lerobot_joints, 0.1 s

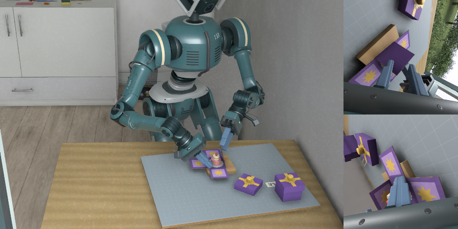R joints 29 40 -20 91 -107 68 53, 561 -240 44, 45 56 -69, -42 -55 -72, 0. L joints 43 -6 -44 82 34 -65 -97, 539 -163 95, 42 -66 -62, 32 -52 79, 31. Torso joints 345. Base. Camera 1807 -1120 1054, -77 44 -47, 48 87 2
{"right_j1.pos": 29.1, "right_j2.pos": 40.5, "right_j3.pos": -20.0, "right_j4.pos": 90.7, "right_j5.pos": -106.7, "right_j6.pos": 67.8, "right_j7.pos": 52.6, "right_grip.pos": 0, "left_j1.pos": 43.2, "left_j2.pos": -5.8, "left_j3.pos": -43.9, "left_j4.pos": 82.2, "left_j5.pos": 33.8, "left_j6.pos": -64.6, "left_j7.pos": -97.0, "left_grip.pos": 28, "t1.pos": 345.1, "forward.pos": 0.0, "left.pos": 0.0, "turn_left.pos": 0.0}

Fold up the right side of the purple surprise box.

{"right_j1.pos": 29.1, "right_j2.pos": 40.1, "right_j3.pos": -20.7, "right_j4.pos": 89.7, "right_j5.pos": -107.1, "right_j6.pos": 68.0, "right_j7.pos": 52.3, "right_grip.pos": 0, "left_j1.pos": 42.9, "left_j2.pos": -3.0, "left_j3.pos": -41.7, "left_j4.pos": 83.1, "left_j5.pos": 36.7, "left_j6.pos": -65.1, "left_j7.pos": -99.9, "left_grip.pos": 28, "t1.pos": 344.9, "forward.pos": 0.0, "left.pos": 0.0, "turn_left.pos": 0.0}
